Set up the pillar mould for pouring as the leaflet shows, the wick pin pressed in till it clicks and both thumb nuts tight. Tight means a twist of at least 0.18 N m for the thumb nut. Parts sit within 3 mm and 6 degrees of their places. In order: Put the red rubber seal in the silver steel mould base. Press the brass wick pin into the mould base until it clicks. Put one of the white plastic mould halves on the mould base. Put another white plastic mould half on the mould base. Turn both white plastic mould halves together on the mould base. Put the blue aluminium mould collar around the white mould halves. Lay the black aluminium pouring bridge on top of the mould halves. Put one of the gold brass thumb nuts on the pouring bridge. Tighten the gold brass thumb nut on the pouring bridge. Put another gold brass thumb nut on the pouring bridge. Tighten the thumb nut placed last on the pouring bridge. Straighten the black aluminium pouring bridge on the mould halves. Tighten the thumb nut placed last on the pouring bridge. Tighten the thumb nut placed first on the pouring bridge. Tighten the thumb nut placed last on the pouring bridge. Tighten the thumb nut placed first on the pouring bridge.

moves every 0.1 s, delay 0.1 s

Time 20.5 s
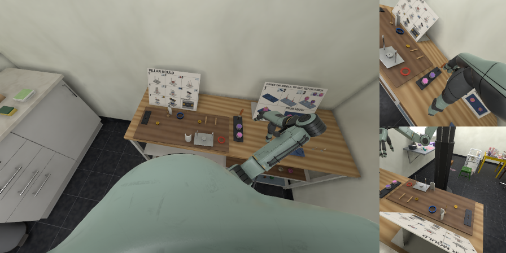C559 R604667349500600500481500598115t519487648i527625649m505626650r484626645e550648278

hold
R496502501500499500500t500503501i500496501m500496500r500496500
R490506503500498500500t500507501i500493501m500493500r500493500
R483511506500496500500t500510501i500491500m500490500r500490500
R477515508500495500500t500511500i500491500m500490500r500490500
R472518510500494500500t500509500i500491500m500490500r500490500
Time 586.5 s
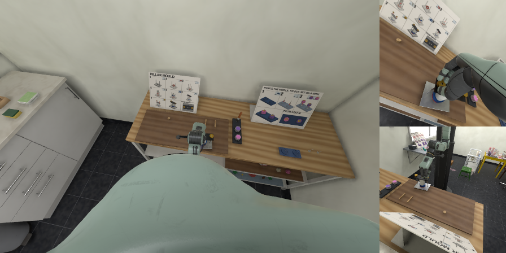C559 R515709361502600505525495597014t515540647i531571649m508574650r486551568e501666243

hold
Rt508518495i498493498m500490496
Rt502506499i499498500m500496499
Rt499500500i500500499m500501500
Rt500499500i500501500
hold
Rt501500500i500501500m500501500
Rt501498500i500503500m500503500
Rt502493500i500508500m500507500r500499503
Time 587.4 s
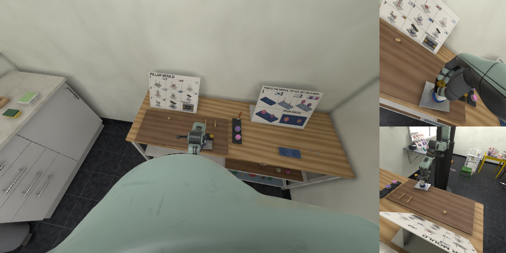C559 R515709361502600505525495597019t515537648i531574649m508577650r486551568e501666243

Rt504492500i499509500r500497507
Rt503495501m500503500r500497508
Ri500502501r500499507
Rr500500505
Rt501500500i500499500
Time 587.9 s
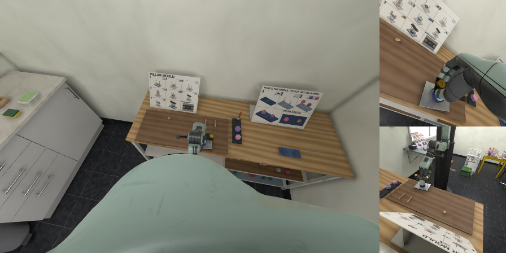C559 R515709361502600505525495597034t518529649i531583650m508583650r486548577e501666243

Rr500500502
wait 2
R500499500500502500500
R499498500500506500500
R499498501500510500500
R499499501500514500500
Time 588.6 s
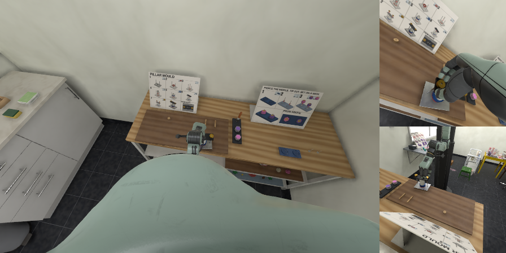C559 R515709361502600505529495595034t519530649i531582650m508583650r486549580e501666243

R500500500500518500500
R499500500500519500500
R499500500500519500500
R500500500499519500500
R500500501499519500500
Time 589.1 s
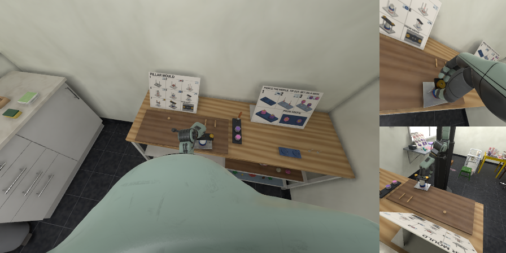C559 R515709361503600504559495581034t519530649i531582650m508583650r486549580e502666246

R500501501500518499500
R500501501500515499500
R500501500499512500500
R500500500499507500500
hold
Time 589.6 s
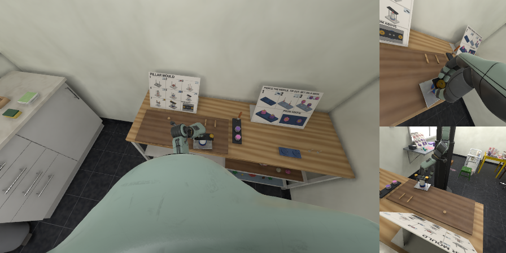C559 R515709361504600503581495559034t519530649i531582650m508583650r486549580e501666253

R500500500500500500500
hold
Rt500502500i500499500m500498500
Rt500505500i500496500m500494500
Rt500508500i500492500m500491500
Rt500510500i500490500
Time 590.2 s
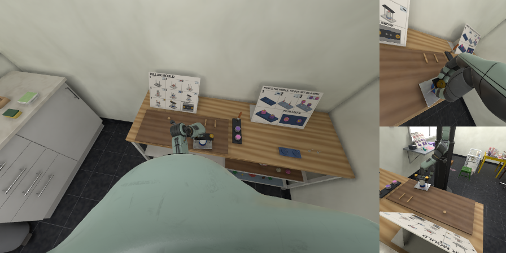C559 R515709361504600502582495557027t519533649i531580650m508579650r486549580e501666254

Rt500504500i500496500m500499500
Rt500504499m500496499
Rt501514496i499495498m500491497r500500497
Rt502520493i498491497m499488495r500500496
hold
Rt502520494i499490497m499488495r500500497
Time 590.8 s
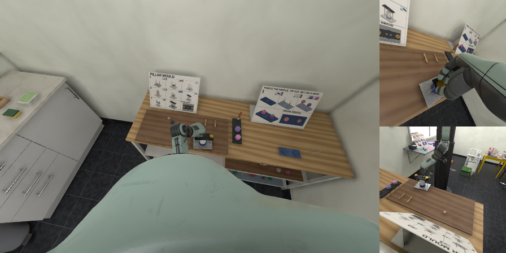C559 R515709361504600502582495557018t520537648i531575650m508575650r486549576e501666254

Ri499490497r500500497
Rr500500497
Rr500501497
Rr500501497
R500499500500503500500
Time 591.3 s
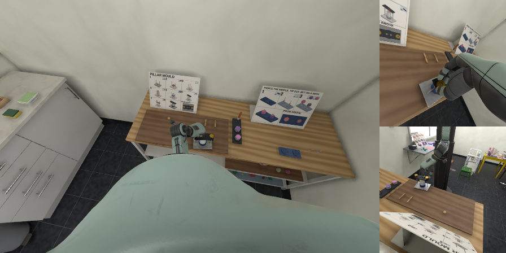C559 R515709361504600502582495557018t520537649i531574650m507575650r486549572e501666254

R500499500500507500500t501520494m500489496r500501497
R500500500500510500500
R500500500500511500500
R500500500500510500500t503520494r500501499
R500500500500508500500t505521493m500487495
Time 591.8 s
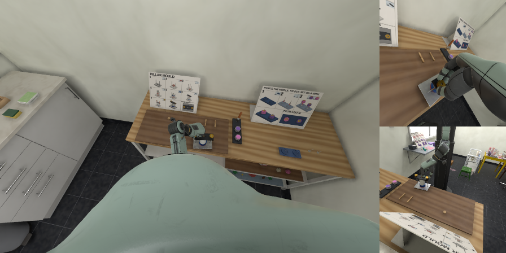C559 R515709361505600502590495544018t517537648i531573650m508575651r486550568e500665258

Rt506524492i498490497m499486494r500501499
Rt507526491i498489496m499484493
R500499499500501500500t507528490i498488496
hold
hold
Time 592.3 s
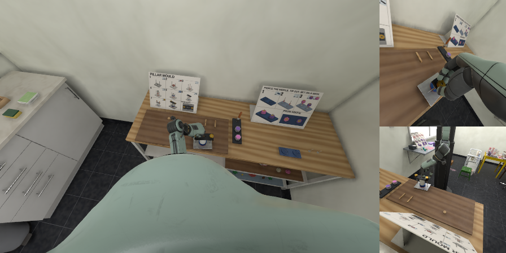C559 R515709361505600502592495539017t517538648i532573649m508575651r486552567e500665260

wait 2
R500500500500503500500t508527490i497488496m499483493
R500500500500507500500
R500499500500509500500
R500499500500510500500t510528490
R500499499500510500500
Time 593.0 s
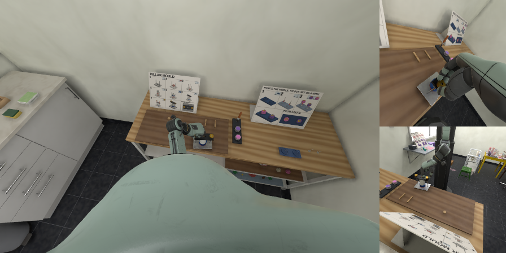C559 R515709361505600502595495532017t516538648i531572649m508576651r486552567e499665262

R500499499500508500500
R500499499499505500500
Rt513528490m499482492
hold
hold
